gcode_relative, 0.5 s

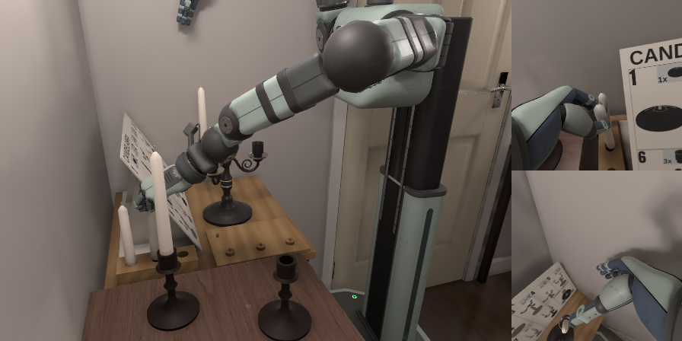R 517 -204 539, 32 33 -89, 20 -94 -28, 81, tips 13 -10 103, 18 89 104, 3 90 105, -11 90 102. L 610 194 175, 31 -52 -80, -86 -51 0, 11, tips 12 -26 104, 21 -47 106, 6 -51 105, -8 -34 50. Base. Camera 515 883 515, -16 -91 -38, -98 18 -1

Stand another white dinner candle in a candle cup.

T2 G91 G1 X-30.1 Y-33.8 Z88.4 A0.9 B0.7 C-3.5 S0.0
T2 M100 (middle) -0.3 1.0 -0.4
T2 M100 (ring) 0.0 -1.0 -1.2
